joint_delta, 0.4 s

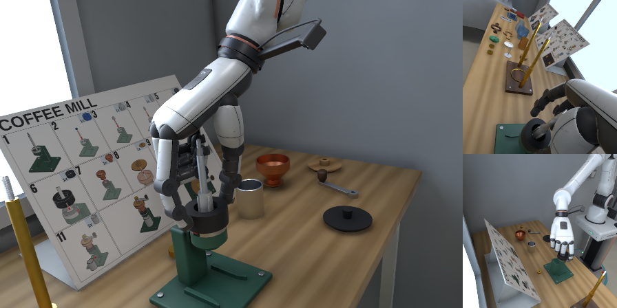R joints -14 19 111 40 46 -98, 559 258 930, -7 4 -100, 44 90 0, 32, tips 0 31 177, 42 107 178, 9 63 100, -14 58 89, -31 58 79. Torso joints 507. Base. Camera 231 577 1168, 62 -70 -35, -77 -64 -8

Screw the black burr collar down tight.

R499499501501498500469t499518500i502483499m500500500r500500500l501500500 B500500500
